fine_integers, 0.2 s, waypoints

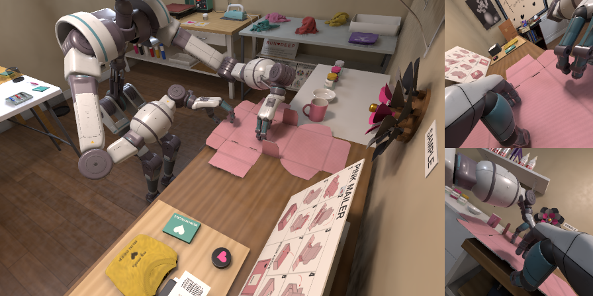R 598 3 39, 55 12 -82, 80 18 57, 41, tips 21 26 153, 30 88 154, 6 88 154. L 787 13 25, 1 0 -100, -2 100 0, 68, tips 21 -14 153, 30 -102 154, 6 -102 154. Base. Camera 1052 -806 698, -38 64 -67, 88 47 -6
59767,312,3869,16778,20992,6472,4130,2112,2636,15288,2970,8776,15450,572,8835,15437,78698,1293,2520,-358,31341,-47,6813,2085,-1360,15291,3019,-10214,15419,568,-10213,15430,0,0,0

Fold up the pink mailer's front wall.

59818,271,3875,16790,21002,6468,3966,2132,2802,15352,3018,8763,15449,572,8807,15439,78699,1307,1021,-369,31335,71,6879,2094,-1373,15295,2969,-10276,15444,573,-10208,15433,12,-7,-3
